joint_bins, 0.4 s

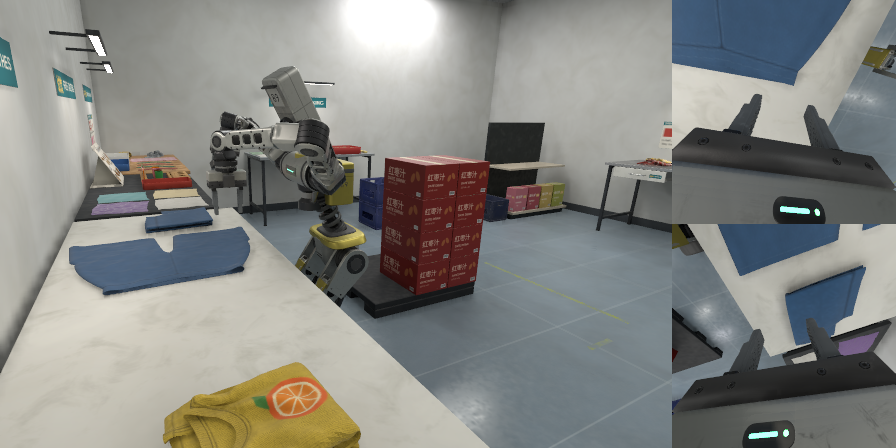R joints 139 54 -105 125 -67 106 -24, 328 -246 1061, 15 -27 -95, 99 2 15, 60. L joints 138 49 -125 111 -61 84 -38, 390 222 1002, 0 0 -100, -100 0 0, 60. Torso joints 327. Base. Camera 591 1432 1295, -41 -87 -27, -91 42 1

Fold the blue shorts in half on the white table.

128 128 128 128 128 128 128 139 127 127 128 128 128 127 128 139 128 133 128 133
